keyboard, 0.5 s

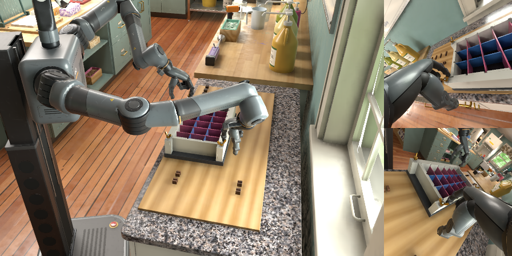R 141 760 1052, -1 100 0, -29 0 96, 41, tips 17 8 124, 27 87 125, 6 44 75, -13 40 66. L -44 759 1420, 1 100 1, -96 1 -30, 41, tips 17 -8 123, 27 -87 125, 6 -44 75, -13 -40 67. Base. Camera 874, 0 55 84, 100 0 0

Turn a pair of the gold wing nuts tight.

R> d1 s18 x3 index 0 -3 1 L> a16 f1 w10 x3 index -1 3 0
